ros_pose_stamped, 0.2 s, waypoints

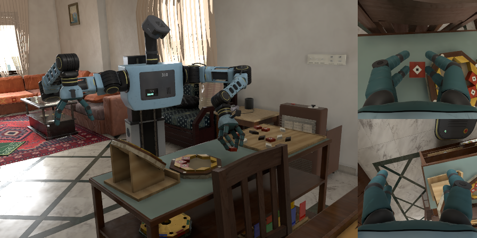R 337 -464 1061, 0 0 -100, 0 100 0, 112, tips 19 -66 131, 19 66 131, -19 66 131, -19 -66 131. L 581 130 910, 61 -12 -78, 4 -98 19, 29, tips 19 23 131, 19 -23 131, -19 -24 131, -19 24 131. Base. Camera 1610 -652 1342, -87 44 -24, 46 89 -4
right_pose: {position: {x: 0.3374, y: -0.4642, z: 1.0608}, orientation: {x: 0.000, y: -1.000, z: 0.000, w: 0.001}}
right_gripper: {position: 0.1117}
right_thumb: {thumb_x: 0.0186, thumb_y: -0.0659, thumb_z: 0.1311}
right_index: {index_x: 0.0186, index_y: 0.0658, index_z: 0.1312}
right_middle: {middle_x: -0.0186, middle_y: 0.0658, middle_z: 0.1312}
right_ring: {ring_x: -0.0186, ring_y: -0.0658, ring_z: 0.1312}
left_pose: {position: {x: 0.5812, y: 0.1299, z: 0.9095}, orientation: {x: 0.943, y: 0.050, z: 0.318, w: 0.083}}
left_gripper: {position: 0.0295}
left_thumb: {thumb_x: 0.0186, thumb_y: 0.0228, thumb_z: 0.1308}
left_index: {index_x: 0.0186, index_y: -0.0229, index_z: 0.1312}
left_middle: {middle_x: -0.0186, middle_y: -0.0238, middle_z: 0.1313}
left_ring: {ring_x: -0.0186, ring_y: 0.0239, ring_z: 0.1314}
base: {forward: 0.0000, left: 0.0000, turn_left: 0.000}

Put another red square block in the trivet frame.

right_pose: {position: {x: 0.3374, y: -0.4644, z: 1.0606}, orientation: {x: 0.000, y: -1.000, z: -0.001, w: 0.001}}
right_thumb: {thumb_x: 0.0186, thumb_y: -0.0658, thumb_z: 0.1312}
right_index: {index_x: 0.0186, index_y: 0.0657, index_z: 0.1312}
right_middle: {middle_x: -0.0186, middle_y: 0.0657, middle_z: 0.1312}
right_ring: {ring_x: -0.0186, ring_y: -0.0657, ring_z: 0.1312}
left_pose: {position: {x: 0.5854, y: 0.0608, z: 0.9112}, orientation: {x: 0.940, y: 0.075, z: 0.321, w: 0.090}}
left_gripper: {position: 0.0298}
left_thumb: {thumb_x: 0.0186, thumb_y: 0.0230, thumb_z: 0.1309}
left_index: {index_x: 0.0186, index_y: -0.0232, index_z: 0.1313}
left_middle: {middle_x: -0.0186, middle_y: -0.0181, middle_z: 0.1302}
left_ring: {ring_x: -0.0186, ring_y: 0.0177, ring_z: 0.1299}
base: {forward: 0.0000, left: 0.0001, turn_left: 0.000}
